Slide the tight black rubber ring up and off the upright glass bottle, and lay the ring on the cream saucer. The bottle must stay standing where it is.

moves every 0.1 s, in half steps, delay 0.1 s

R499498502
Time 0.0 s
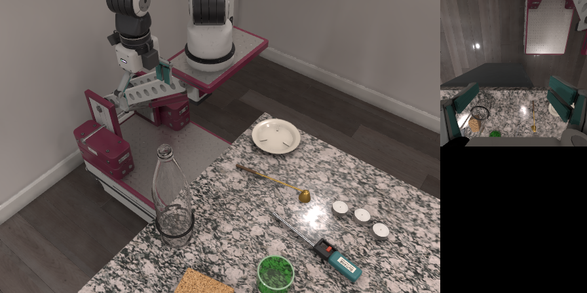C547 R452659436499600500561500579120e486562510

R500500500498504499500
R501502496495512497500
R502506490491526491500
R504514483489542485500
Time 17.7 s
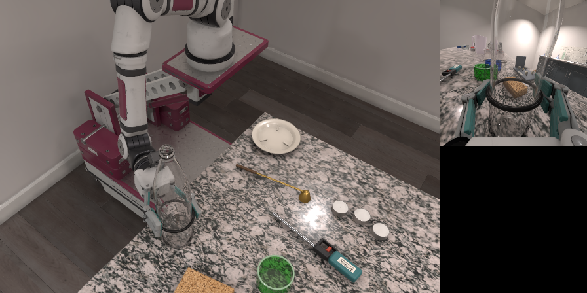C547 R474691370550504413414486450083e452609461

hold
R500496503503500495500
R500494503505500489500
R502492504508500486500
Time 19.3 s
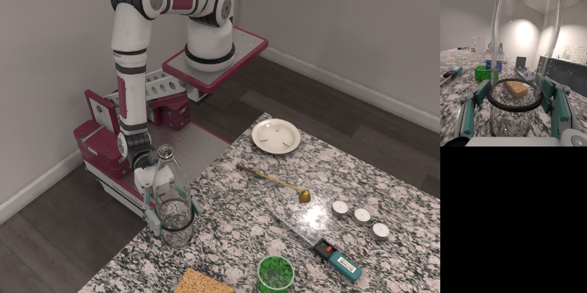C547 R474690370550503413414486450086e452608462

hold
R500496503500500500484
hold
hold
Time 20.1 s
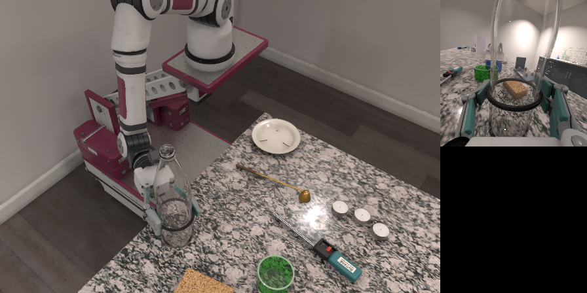C547 R474690371550503413414487450082e452609462

R503492502509500484500
R502492504508500486500
R500494503504500491500
R502496501502500497510
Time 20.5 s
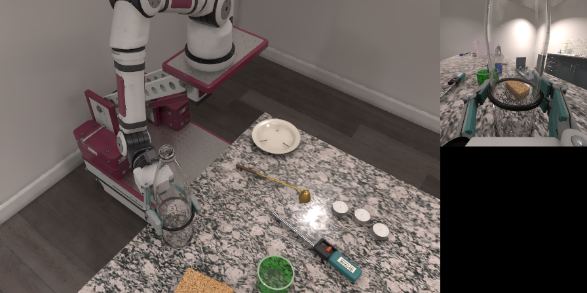C547 R474689371550503414414499450080e451608463

R502496501501500498506
hold
hold
hold
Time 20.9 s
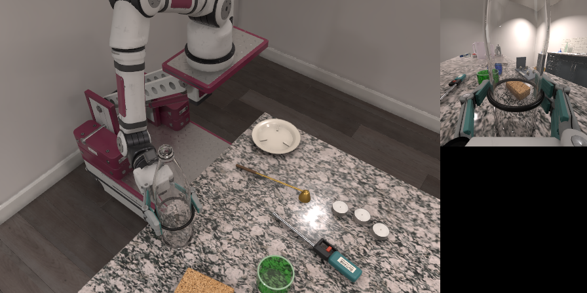C547 R475689371550503414414500450086e451608463

hold
R499498502494500513500
R499498502487500522500
R499496502487500518500
R499496502494500508500
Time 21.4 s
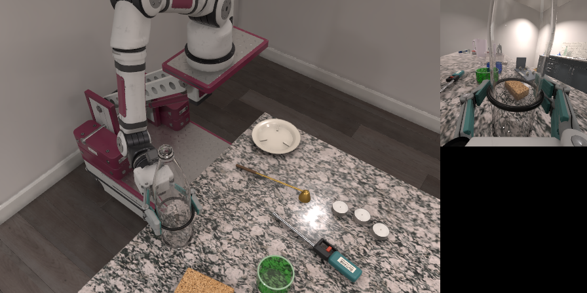C547 R474689371550504414414490450086e452608462

R499498502498500503500
hold
hold
R502494501500500500484
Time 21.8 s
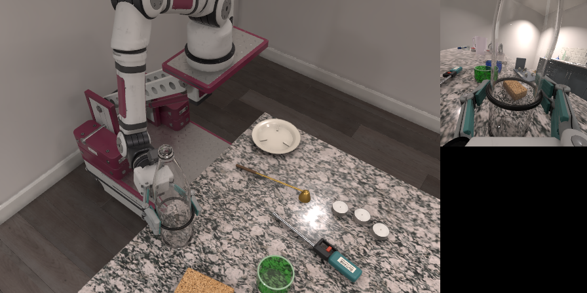C547 R474689370550503413415485450086e452608462

hold
R500496503
hold
hold
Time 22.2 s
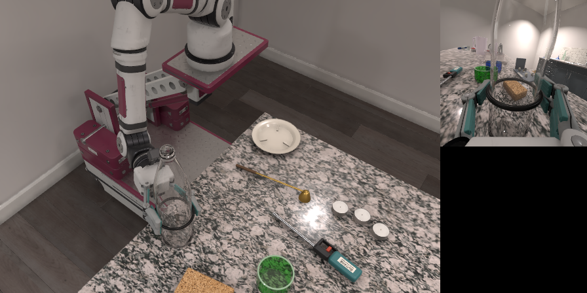C547 R474689370550503414415486450082e452608462

R500496503503500495500
R500492503508500489500
R503492502509500484500
R503492502508500486500
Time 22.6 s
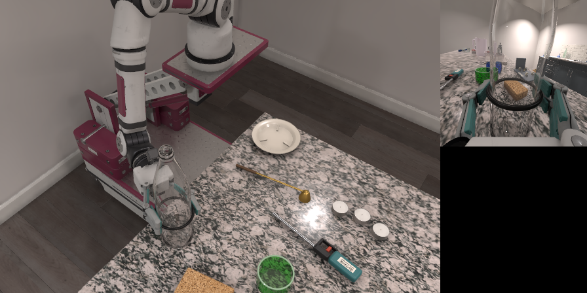C547 R474688371550504414414491450081e452607463

R502494501506500492500
R502496501502500497510
R502496501501500498506
hold
